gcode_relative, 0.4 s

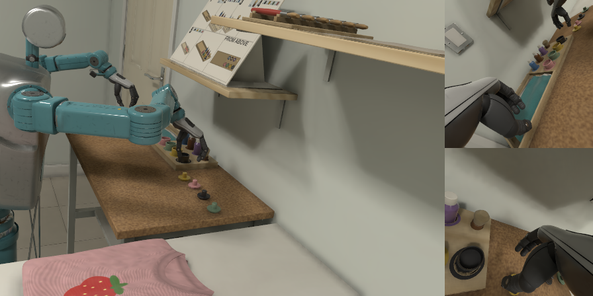R 612 -206 74, 0 0 -100, 82 -57 0, 54, tips 15 12 124, 22 80 125, 4 82 125. L 526 288 122, 15 -9 -98, -85 49 -18, 23, tips 15 -28 124, 21 -65 125, 4 -66 125. Base. Camera 13 -1403 563, 49 81 -32, 87 -47 15

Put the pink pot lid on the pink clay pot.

T1 G91 G1 X-13.7 Y-64.6 Z-13.2 A0.0 B0.0 C0.0 S54.3
T2 G91 G1 X0.0 Y0.0 Z0.0 A0.0 B0.0 C0.0 S23.0
